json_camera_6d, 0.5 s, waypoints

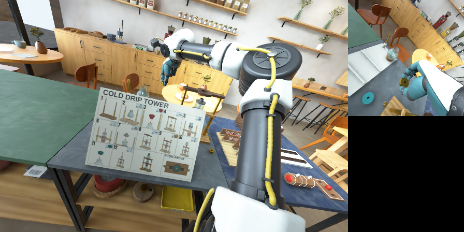R -48 -175 646, -22 83 51, -23 -56 80, 21, tips 15 28 124, 24 64 125, 6 64 125, -10 43 56, -22 42 51. Base. Head -57 23. Camera 1238, 23 -83 -51
{"arm": {"position": [-0.048, -0.175, 0.646], "rotation": [-0.946, -0.058, -0.318, -0.233, -0.558, 0.797], "gripper": 0.021, "thumb": [0.015, 0.028, 0.124], "index": [0.024, 0.064, 0.125], "middle": [0.006, 0.064, 0.125], "ring": [-0.010, 0.043, 0.056], "little": [-0.022, 0.042, 0.051]}, "base": [0.000, 0.000, 0.000], "head": [-0.999, 0.398]}

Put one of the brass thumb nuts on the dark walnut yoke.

{"arm": {"position": [0.024, -0.193, 0.610], "rotation": [-0.684, 0.242, -0.688, -0.693, -0.508, 0.511], "gripper": 0.006, "thumb": [0.018, 0.055, 0.114], "index": [0.021, 0.049, 0.120], "middle": [0.006, 0.052, 0.120], "ring": [-0.010, 0.044, 0.055], "little": [-0.022, 0.042, 0.051]}, "base": [0.000, 0.000, 0.000], "head": [-0.998, 0.399]}
